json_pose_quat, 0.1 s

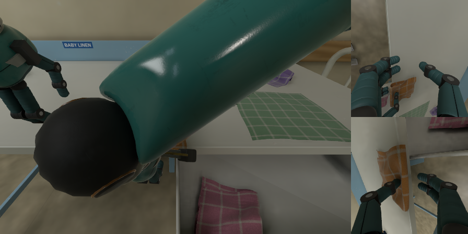R 442 45 797, 67 -7 -74, -74 5 -67, 35, tips 0 -27 145, 12 25 147, -12 26 146. L 476 238 902, 43 0 -90, 90 0 43, 40, tips 0 29 146, 12 -28 146, -12 -27 146. Base. Head 0 34. Camera 197 0 1058, 83 0 -56, 0 -100 0
{"right": {"position": [0.442, 0.045, 0.797], "rotation": [0.236, -0.633, 0.686, -0.271], "gripper": 0.035, "thumb": [0.000, -0.027, 0.145], "index": [0.012, 0.025, 0.147], "middle": [-0.012, 0.026, 0.146]}, "left": {"position": [0.476, 0.238, 0.902], "rotation": [0.158, 0.689, 0.690, 0.155], "gripper": 0.040, "thumb": [0.000, 0.029, 0.146], "index": [0.012, -0.028, 0.146], "middle": [-0.012, -0.027, 0.146]}, "base": [0.000, 0.000, 0.000], "head": [0.001, 0.599]}

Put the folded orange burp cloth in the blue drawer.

{"right": {"position": [0.443, 0.045, 0.799], "rotation": [0.235, -0.633, 0.686, -0.270], "gripper": 0.026, "thumb": [0.000, -0.022, 0.145], "index": [0.012, 0.021, 0.147], "middle": [-0.012, 0.022, 0.146]}, "left": {"gripper": 0.039, "thumb": [0.000, 0.029, 0.145], "index": [0.012, -0.027, 0.146]}, "head": [0.001, 0.597]}
